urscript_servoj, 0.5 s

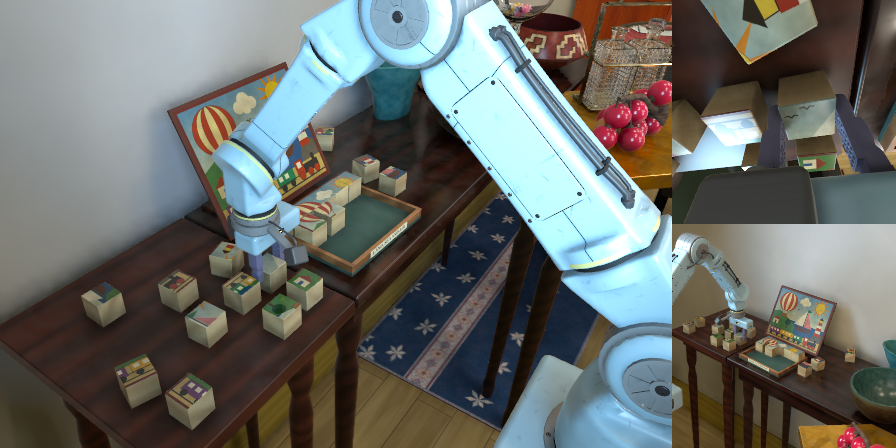R joints -2 42 0 101 -11 44 -10, 586 20 34, 0 0 -100, 1 -100 0, 38. Torso joints 540. Base. Camera 104 513 595, 47 -68 -57, -82 -58 1
servoj([-0.0399, 0.7262, -0.0016, 1.7560, -0.1984, 0.7701, -0.1743])
rq_move(119)
set_torso([0.540])
set_base([0.000, 0.000, 0.0000])

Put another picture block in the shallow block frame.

servoj([0.0110, 0.6445, -0.0023, 1.7283, -0.2356, 0.8994, -0.2583])
rq_move(254)
